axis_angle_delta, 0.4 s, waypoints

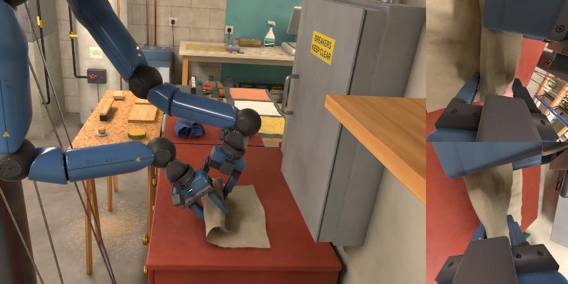R 501 -133 956, 64 0 -76, 76 1 64, 45. L 495 -26 966, -37 0 -93, -93 0 37, 73. Base. Camera 417 -979 1530, 7 91 -40, 100 -5 6

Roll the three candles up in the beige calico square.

right position: -0.1 -0.1 -0.5; rotation: 0.00 1.00 0.00 13.0; gripper: 3.7
left position: 0.0 0.0 0.2; rotation: 0.03 -1.00 0.01 9.0
base: 0.0 0.0 0.0
